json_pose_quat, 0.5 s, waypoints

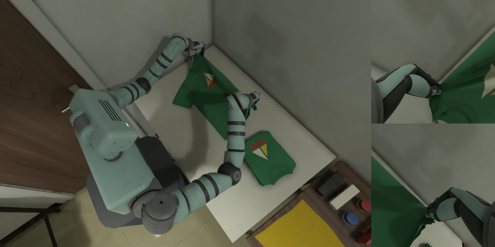R 654 -25 954, 15 0 -99, 99 4 15, 0, tips 14 33 105, 19 43 106, 3 39 104. L 635 379 953, 16 0 -99, -99 -4 -16, 0, tips 14 -32 105, 19 -44 106, 3 -42 106. Base. Camera 207 -332 1859, 12 40 -91, 84 -53 -12
{"right": {"position": [0.654, -0.025, 0.954], "rotation": [0.055, 0.689, 0.721, 0.055], "gripper": 0.000, "thumb": [0.014, 0.033, 0.105], "index": [0.019, 0.043, 0.106], "middle": [0.003, 0.039, 0.104]}, "left": {"position": [0.635, 0.379, 0.953], "rotation": [0.055, -0.720, 0.690, -0.055], "gripper": 0.000, "thumb": [0.014, -0.032, 0.105], "index": [0.019, -0.044, 0.106], "middle": [0.003, -0.042, 0.106]}, "base": [0.000, 0.000, 0.000]}

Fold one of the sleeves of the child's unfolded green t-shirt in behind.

{"right": {"position": [0.670, -0.031, 1.002], "rotation": [0.075, 0.687, 0.718, 0.078], "gripper": 0.001, "thumb": [0.023, 0.085, 0.059], "index": [0.012, 0.005, 0.076], "middle": [0.006, 0.021, 0.091]}, "left": {"position": [0.651, 0.374, 1.001], "rotation": [0.079, -0.717, 0.688, -0.077], "thumb": [0.023, -0.085, 0.059], "index": [0.013, -0.006, 0.076], "middle": [0.006, -0.022, 0.091]}}
